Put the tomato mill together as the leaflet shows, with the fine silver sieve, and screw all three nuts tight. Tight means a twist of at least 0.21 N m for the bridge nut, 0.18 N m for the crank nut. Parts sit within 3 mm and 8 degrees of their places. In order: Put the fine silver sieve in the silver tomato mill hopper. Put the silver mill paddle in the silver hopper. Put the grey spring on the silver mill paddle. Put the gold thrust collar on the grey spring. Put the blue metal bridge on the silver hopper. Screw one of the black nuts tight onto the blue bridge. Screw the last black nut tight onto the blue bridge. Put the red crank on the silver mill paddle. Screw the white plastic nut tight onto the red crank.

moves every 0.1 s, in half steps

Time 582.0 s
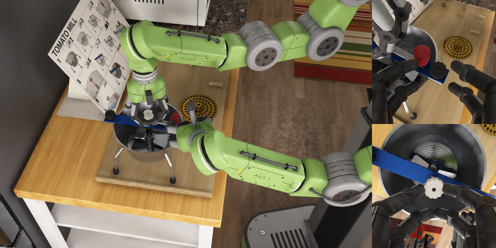C549 R473701434500600500597500524021t519482646i518519645m482506641r482495642e544659458 L498705429479560577596500527044t518530646i518470646m482470646r482530646e585690379

Ri500475490
R504496499
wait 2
R500496500500524500500
R496496499500552500500
R492498501500580500500
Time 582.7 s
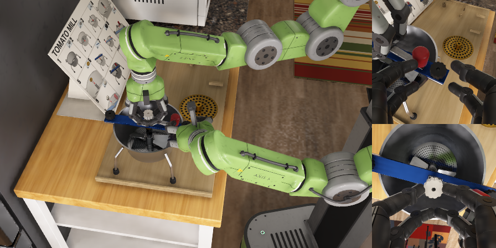C549 R472700434500600499600500506021t519481646i518519646m482506642r482495642e543658458 L498705429479560577596500527045t518530646i518470646m482470646r482530646e585690379

R489498502502600500500
R489496506502610500500
R490498510500614500500
R494498513500614500500
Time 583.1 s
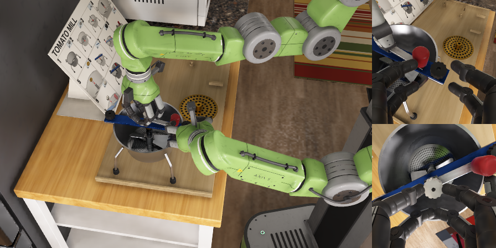C549 R469700435500600500576500435021t519481646i518518646m482506642r482495642e542653459 L498705428479560577596500527045t518530646i518470646m482470646r482530646e585690379

R496498513500614500500e493488505 Li500501501
R499498516500614500500e493498505
R503498517500616500500e497502506
R507498517500616500500e499502506
